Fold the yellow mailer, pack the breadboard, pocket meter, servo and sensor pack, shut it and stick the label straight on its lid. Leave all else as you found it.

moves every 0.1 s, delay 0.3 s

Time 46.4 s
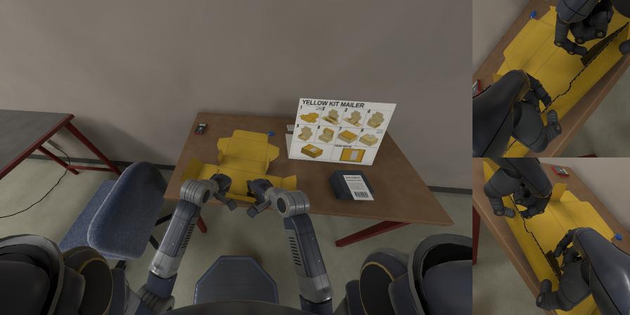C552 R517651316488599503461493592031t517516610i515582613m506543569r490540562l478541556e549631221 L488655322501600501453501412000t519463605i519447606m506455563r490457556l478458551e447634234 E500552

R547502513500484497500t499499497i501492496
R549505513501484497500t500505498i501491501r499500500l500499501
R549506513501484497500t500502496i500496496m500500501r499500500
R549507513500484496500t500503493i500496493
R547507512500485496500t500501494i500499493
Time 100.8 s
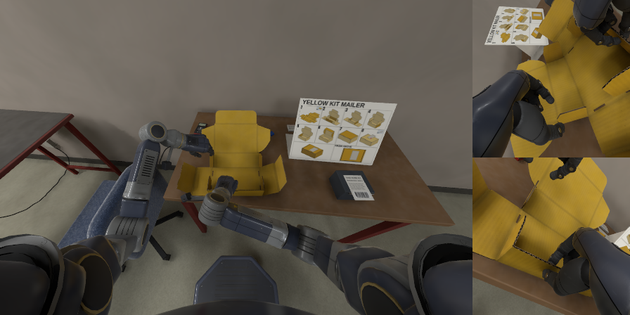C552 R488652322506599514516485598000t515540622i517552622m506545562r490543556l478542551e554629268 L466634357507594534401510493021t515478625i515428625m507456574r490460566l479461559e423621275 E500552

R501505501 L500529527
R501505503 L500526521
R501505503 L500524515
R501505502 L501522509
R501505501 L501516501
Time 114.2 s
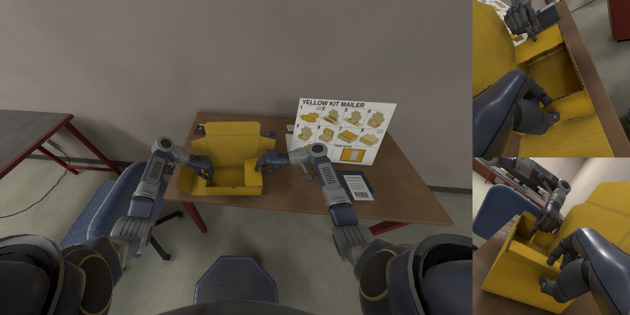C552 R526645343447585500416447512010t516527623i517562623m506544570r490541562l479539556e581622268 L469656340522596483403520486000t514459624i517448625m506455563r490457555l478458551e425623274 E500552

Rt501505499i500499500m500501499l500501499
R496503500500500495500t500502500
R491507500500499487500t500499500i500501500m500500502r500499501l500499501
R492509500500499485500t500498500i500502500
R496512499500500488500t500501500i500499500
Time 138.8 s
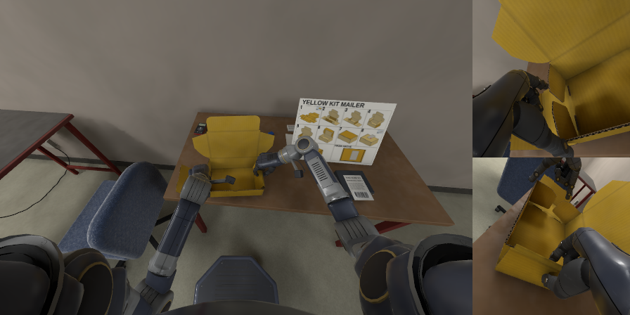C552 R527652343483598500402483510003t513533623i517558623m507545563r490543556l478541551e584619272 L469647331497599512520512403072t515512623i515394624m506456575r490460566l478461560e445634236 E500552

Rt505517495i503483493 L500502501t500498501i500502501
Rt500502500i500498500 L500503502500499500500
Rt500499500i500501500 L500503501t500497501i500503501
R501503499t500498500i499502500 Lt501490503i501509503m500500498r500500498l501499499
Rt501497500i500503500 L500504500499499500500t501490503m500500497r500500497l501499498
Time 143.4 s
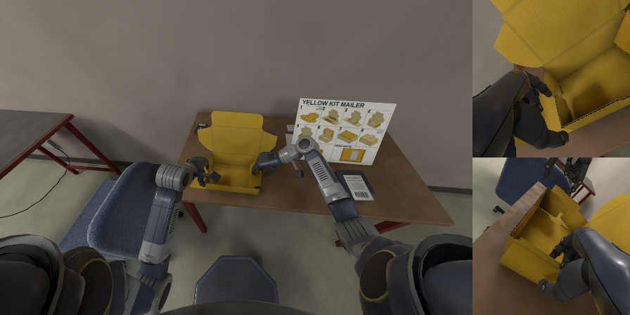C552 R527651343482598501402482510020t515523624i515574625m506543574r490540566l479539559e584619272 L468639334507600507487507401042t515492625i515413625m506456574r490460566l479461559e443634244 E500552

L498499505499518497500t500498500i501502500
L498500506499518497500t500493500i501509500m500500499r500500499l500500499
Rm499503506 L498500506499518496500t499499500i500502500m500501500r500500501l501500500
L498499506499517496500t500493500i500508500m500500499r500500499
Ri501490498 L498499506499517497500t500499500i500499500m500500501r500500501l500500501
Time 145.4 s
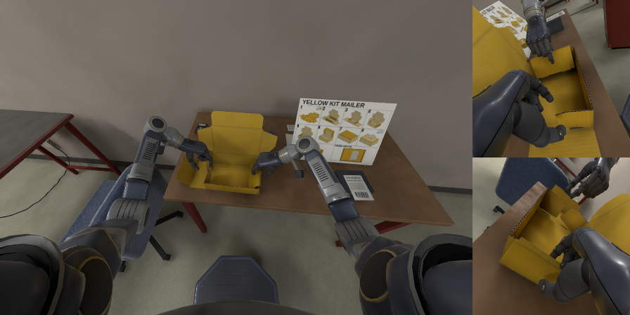C552 R527651343482598501402482510020t515523624i515574625m506543574r490540566l479539559e584619272 L465639346520595475402518489028t515483624i515424625m506457575r490460566l479461560e423614286 E500552

L501523505
L501517502
Ri502489499 L501510500t500497500i500503500
L502507497t500492499i500507499m500500499r500500499l500500499
L504508495t501480496i502518497m500500497r500499498l501500497
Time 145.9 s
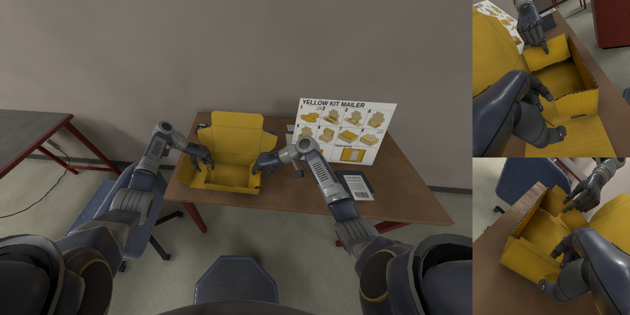C552 R527651343482598501402482510020t515523624i515574625m506543574r490540566l479539559e584619272 L465651350520594473402519495029t515484624i515423625m506456575r490460566l478461560e426611290 E500552

L504509493t502471492i503527492r500500497
Ri501490498 L504509492t499507501i499494501m500500501r500500503l500500501
Lt499517504i498484504r500501504l500500502
L501508495497501501500t499519504i498482504l500500502
Lt500507501i500494501r500500504l501500502
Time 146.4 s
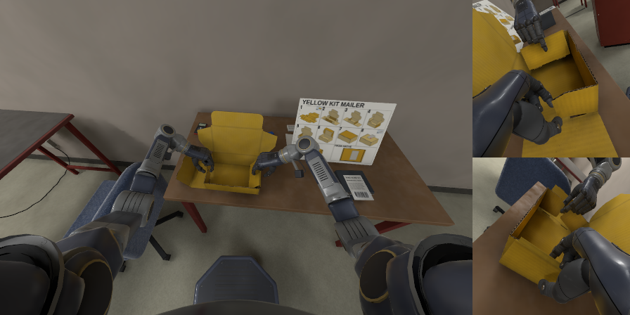C552 R527651343481598501402481510020t515523624i515573626m506543574r490540566l479539559e584619272 L466654350520595476402520496000t516464621i517442622m506457572r490459562l479461558e426613289 E500552

Ri501491498 Li500499500
hold
Lr500500503
Lt500499500
Ri501492499 L499506497l500500499
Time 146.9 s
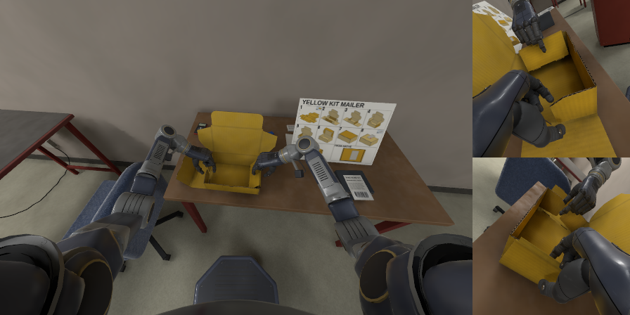C552 R527651344482598501402482510020t515523624i515573625m506543574r490540566l479539559e584619272 L467654349520595477402520497025t515481624i515425625m506457574r490460565l479461560e426613289 E500552

L499500499
L499498502
Rm499501506 L500498504
L500500504r500500501
L501503502
R499506499499503501500t501494500i501499499e501500497 L500505500r500501500
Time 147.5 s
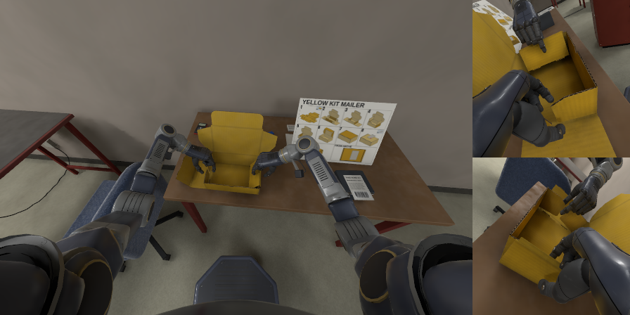C552 R527651343482598501402482510020t515523624i515573625m506543574r490540566l479539559e584619272 L467653349520595475402519496024t515481624i515426625m506457574r490460568l479461560e426612289 E500552

R495505502499510505500i501500499 L500505500r499500500
R492505503499511508500t500493500i500503499 Lr500499500
R490507503500506511500i500505500m500502505 Lr500499501
R491508502500501510500t500498500i500506500
Ri499505501 Lr500500501
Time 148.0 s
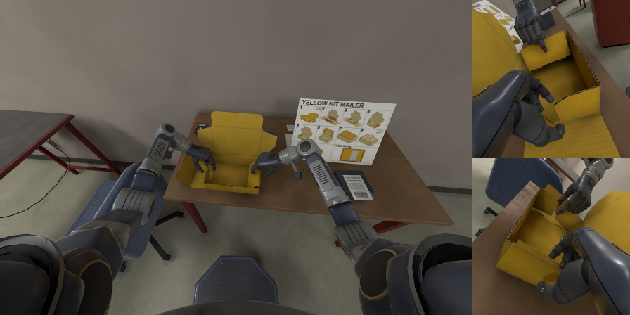C552 R525651344476597503405476519025t515518624i516574625m506543575r490540566l479539559e583621270 L467653351520595475402520497024t515481624i515426625m506457574r490461566l479461560e426611291 E500552

L499503498
L499504497
R497507499499500499500m501502506 L499505496
L500506495
L500506494
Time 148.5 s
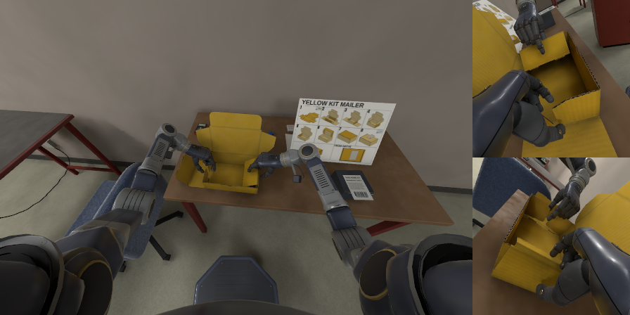C552 R523652345466594504409465521032t515515624i515582625m506543573r490540566l479539559e581623267 L467654351520595475402519496024t515481624i515426625m506457574r490460566l479461560e426611291 E500552

L499506495
Rm499501507 L499506496
hold
hold
L499500498
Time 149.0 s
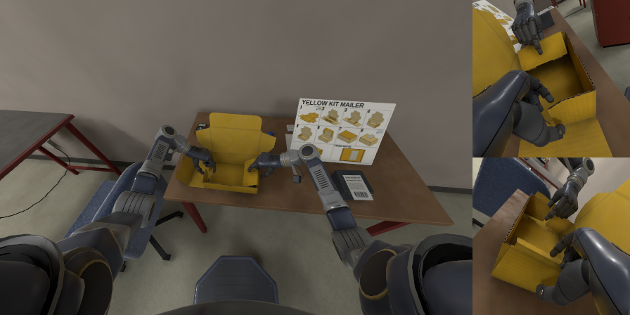C552 R523652345466594505409465521032t515515624i515582626m507543573r490540566l479539559e581623267 L467654349520595475402520497024t515481624i515426625m506457574r490460566l479461560e426613290 E500552

L499496500e496496503
L497496504
R497506499499500500500 L495497507r500500499
R498505499499500503500m499502507 L497501504
R499504499500500506500 L499505501
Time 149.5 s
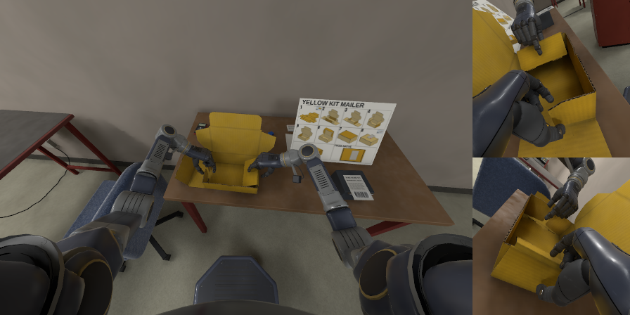C552 R523651345466594505409465521032t515515624i515582626m507543573r490540566l479539559e581623266 L467653349519595474402519496024t515481624i515426625m506457574r490460567l479461560e426612289 E500552

R500503499500500507500
R499503499500500507500m500501505
R499503500500500504500 L499505498r500500501
Rm500500503 L499506496
R498503500499500500500 L499507495
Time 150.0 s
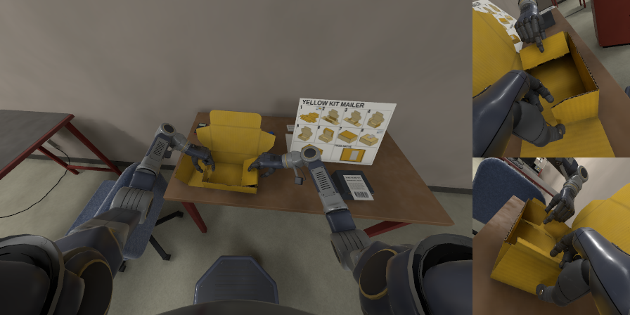C552 R523651345457590506412457522033t515515624i515582626m506544577r490540566l479539559e580624265 L466653351520595475402519496024t515481624i515426625m506457574r490460565l479461559e425610291 E500552

Rm500500502 L499507496r500499502
Rm500500502
Rm500500501 L500505497
hold
Rm500500501 L499505498
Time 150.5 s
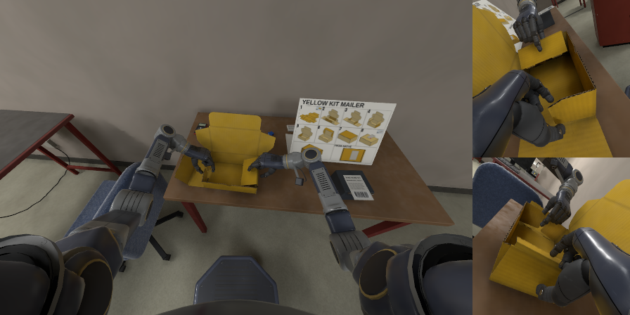C552 R523651345455589506414454522032t515515624i515582626m506543577r490540566l479539559e579625265 L466654350520595475402520497024t515481624i515426625m506457574r490460566l479461559e425611290 E500552

Rm501500500
Rm500501500 L499503499497500501500
Rm500500499 L500498501495500501500
L500493504494501501500
L498492507495501500500
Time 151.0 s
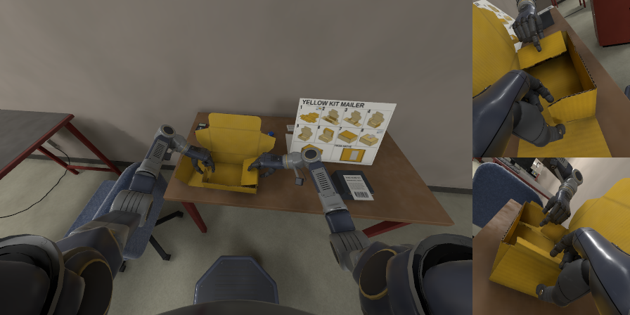C552 R523651345455589506414455522032t515515624i515582626m507543575r490540566l479539559e579625265 L466654350520595475402520497024t515481624i515426625m506457574r490460566l479461560e425612290 E500552

L497493507r500501500
L498496504499500500500r500501499
Lr500500499
hold
hold
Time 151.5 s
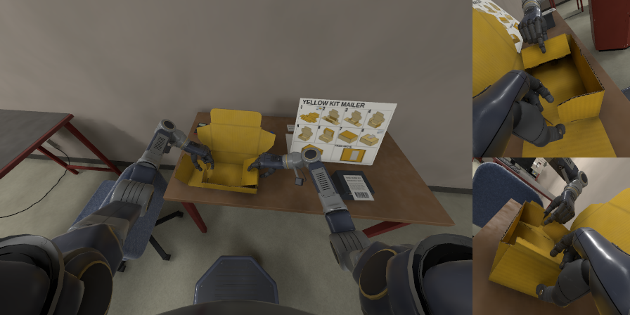C552 R522651345455589506414455522032t515515624i515582626m506543574r490540566l479539559e579625264 L465651352519593469402519496024t515481624i515426625m506457574r490460567l479461560e426607295 E500552

Rm500500502 L500501500
L500503502
L500504501
L500506500
Ri500499499 L499508497
Rm499500501 L499509495
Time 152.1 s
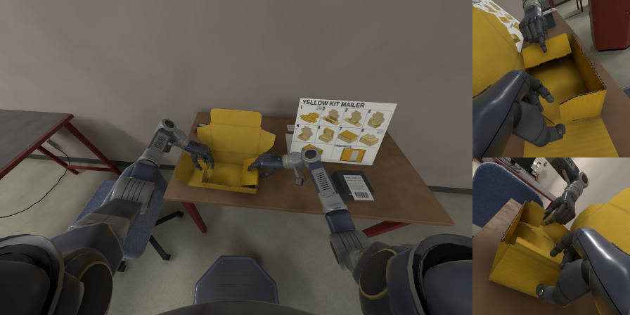C552 R523651345455589506414455522032t515515624i515582626m506543574r490540566l479539559e579625264 L465652353519593469402519497024t515481624i515426625m506457574r490460566l479461560e427605296 E500552

L499510494r500500502
L500510493
L500510493r500500503
Ri501499501 L500510494
Lr500500503
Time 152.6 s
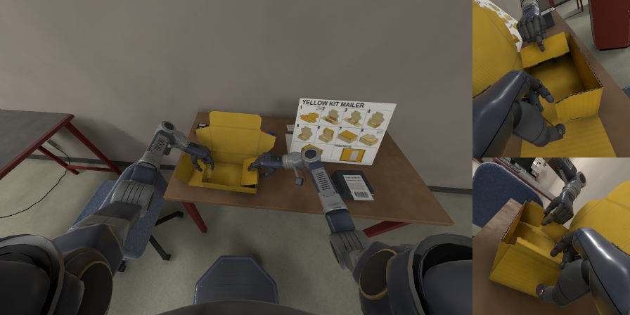C552 R523651345455589506414455522032t515515624i515582625m505543574r490540566l479539559e579625265 L465653352519594471402519497024t515481624i515426625m506457574r490460564l479461560e426607295 E500552

R500502499i500499501 L499506497
Rm501500502
hold
Rm501500501 L499506497497500501500t500496500i500504500r500500501
L499505498494500502500t500495499i500505499r500499500
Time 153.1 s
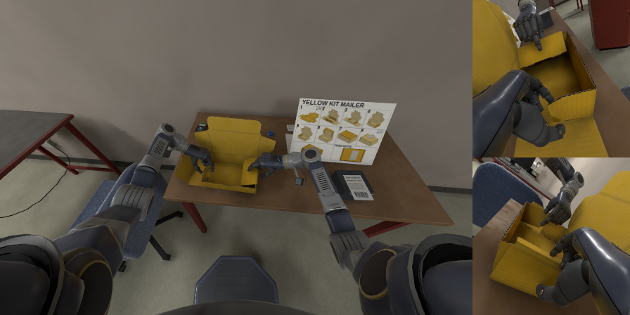C552 R523651345455589506414455522032t515515624i515582626m505544574r490540566l479539559e579625265 L465654350520594471402519497024t515481624i515426625m506457574r490460566l479461560e426609293 E500552

L500503498491500502500t501485497i501514497m500500497r500500497l500500498
L500503499489500502500t502475493i503524493l500500497
Ri500499499 L500502499489500502500t502475492i503524492m500500497r500500497l501500497
Lt502477491i503521491m500500497r500500497l501499497
Rm499500501 Lt503479490i504519491m500500497r500500497
L500505497496500501500t503479490i502519490m500500497r500500497l500500498
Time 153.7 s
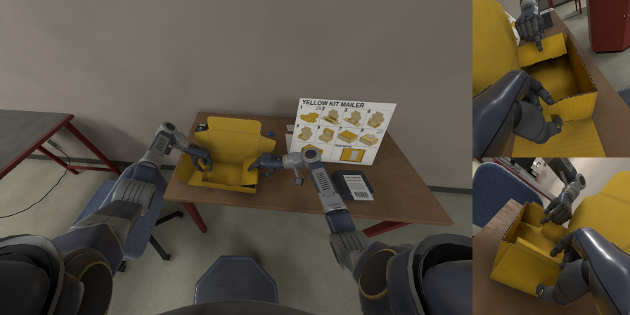C552 R523651345455589506414455522032t515515624i515582626m507544574r490540566l479539559e579625265 L465653351518591464402518496001t516465621i517441622m506457572r490460564l479461558e427605297 E500552

L499505496t503477489i502522488m500500497r500500497l499500498
Lt503476488i504524487m500500497
Lt504475487m500500497r499499498l500499498
Lt504474487i505525487l500499499
Ri500499501 Lm500499498r500499499
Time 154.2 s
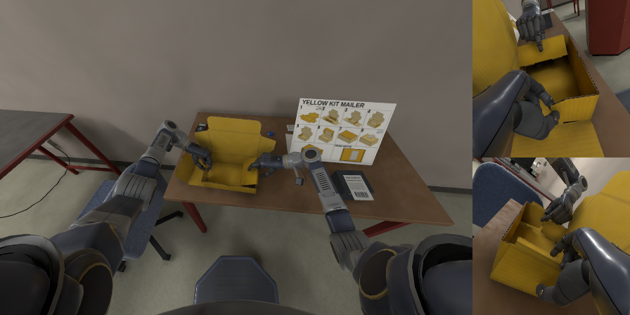C552 R523651345455589506414455522032t515515624i515582625m506544574r490540566l479539559e579625265 L465653351517590460402517496000t516459621i517447621m506456567r491460559l480461553e428604298 E500552

Li505526486r500499499l499499499
Rm501500501
Li506527484m500499499r500499499
Ri500499500
hold
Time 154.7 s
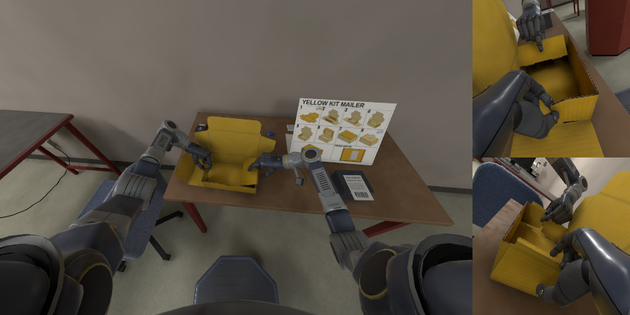C552 R523651345455589506414455522032t515515624i515582626m506544574r490540566l479539559e579625264 L465653351517590460402517495000t515458621i517447623m506456563r490459557l479459551e428603298 E500552

Lt505473486r499498499
hold
L499506496500499500500
Rm499499501 L499507497503499500500
Ri500499499 L499508497505500499500
L499508497506500499500
R499503499 L499507497506500500500
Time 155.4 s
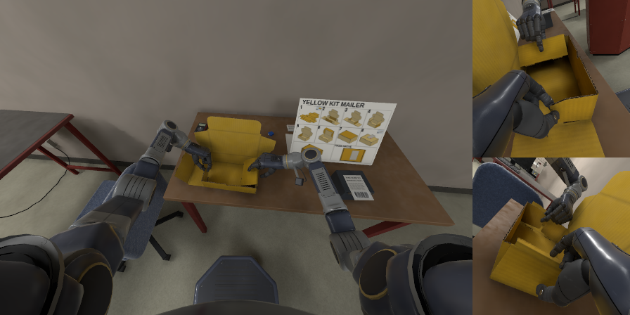C552 R523651345455589506414455522032t515515624i515581626m507544574r490540566l479539559e579625264 L465653351518591462402517495000t515458621i517447623m506455562r490457556l478459551e428604298 E500552

Rm500500501 L499507497506500500500
R499504499i500501500 L500507497506500499500
L499507497506500499500
L499507498507500499500
Ri500500501 L500504499507500499500t505475487
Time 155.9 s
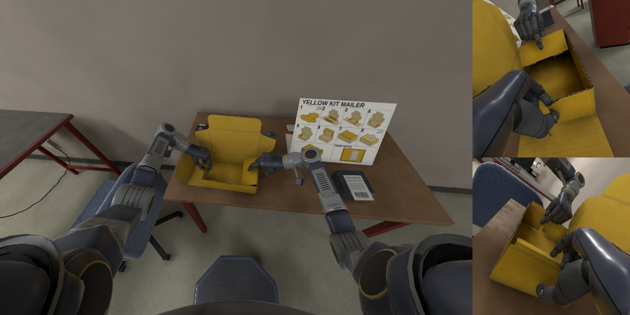C552 R522651345455589506414455522031t515515624i515581625m506543574r490540566l479539559e579625264 L465655351519595474402519498000t515458621i517447623m506455562r490457556l478459551e426609293 E500552

hold
hold
Ri500498500
Rm501500502
Lt504481491i505521489
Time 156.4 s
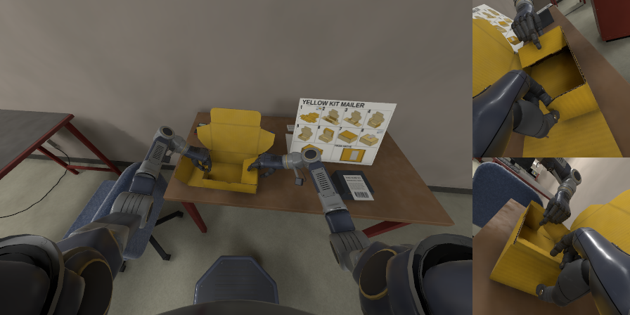C552 R523651345455589506414455522033t515515624i515583626m506543574r490540566l479539559e579625264 L465656352521596483402521500000t516458621i517447623m506455562r490457556l478459551e425613289 E500552

L500502499t501493497i501508497
L500500499499499500500t500501500i500499500
Lt500502500i500498500
Rm499501502 L500498499499500500500t500503500i500497500
L501491499t500504500i499497500
Ri501498499 L501485501499500501500t500516502i499485501m500501505r500502504l501501503
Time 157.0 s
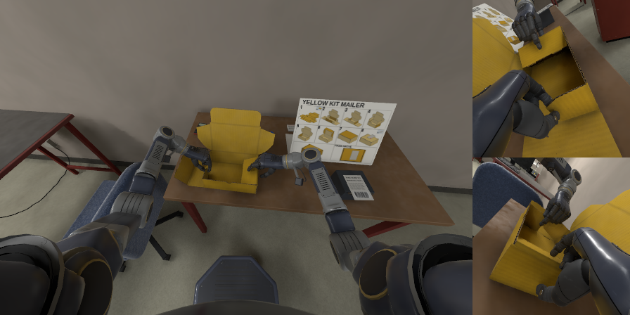C552 R523651345455589506414454522032t515515624i515582626m507543574r490540566l479539559e579625264 L465656351521596482402521499000t515459622i516445624m506455562r490457556l478459551e425613289 E500552

L496485505t500519503i499483502m500502507r500501503l500501503
Rm500500503 L492489508499500500500t500516502i499486501m500501504r500502506l501502506
Ri500498500 L494494506m500500506r500501504l500501503
L498497502m500500505r500500504
Lt500502500m500500505r500500502l500500502
